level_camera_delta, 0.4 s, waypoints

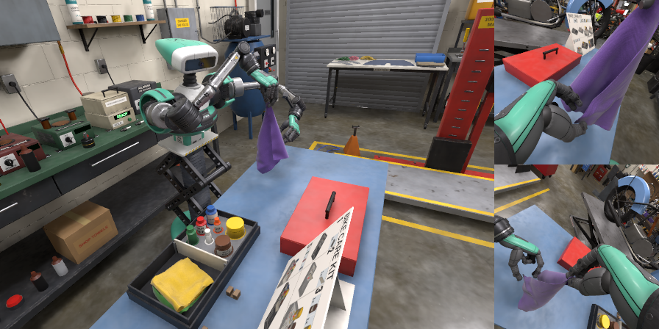R 74 307 1034, 0 100 -1, 91 0 -42, 0, tips 17 40 125, 27 48 125, 7 49 125, -10 43 56, -22 42 51. L 118 495 1096, -72 64 -26, -33 0 94, 29, tips 15 -25 124, 24 -69 125, 6 -69 125, -10 -40 66, -21 -39 60. Base. Camera 663, -3 49 87, 100 5 0

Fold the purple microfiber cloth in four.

R500500500t502531485i492487493m498486492r500500500l501499501 L495504498500500500501t500500500i500499500m500500500l500500500 B500500500
